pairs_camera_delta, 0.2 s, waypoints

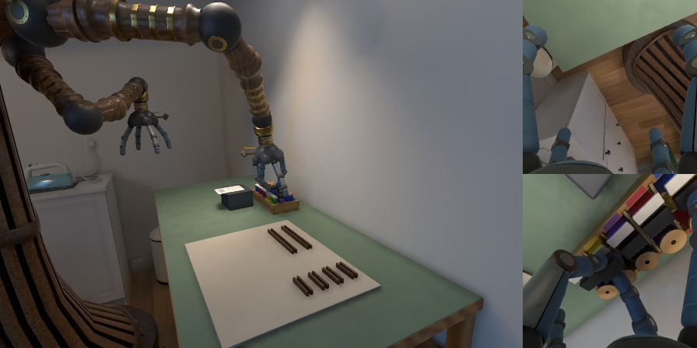R 47 49 1125, 16 95 28, 92 -24 31, 18, tips 0 -19 179, 124 0 173, -1 19 179, -124 0 173. L -541 -121 1284, 5 97 24, 70 13 -70, 195, tips 0 110 179, 110 0 179, 0 -110 179, -110 0 179. Base. Camera 409, -5 -97 -24

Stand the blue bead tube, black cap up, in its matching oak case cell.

R: position x=+6 y=+5 z=+0 rotation rx=+0.9 ry=-1.1 rz=+4.1 grip=-14 thumb thumb_x=+0 thumb_y=+6 thumb_z=-3 index index_x=+0 index_y=+0 index_z=+0 middle middle_x=+0 middle_y=-10 middle_z=-5 ring ring_x=+0 ring_y=+0 ring_z=+0 | L: position x=+0 y=+0 z=+0 rotation rx=+0.0 ry=+0.0 rz=-0.1 | base forward=+0 left=+0 turn_left=+0.0
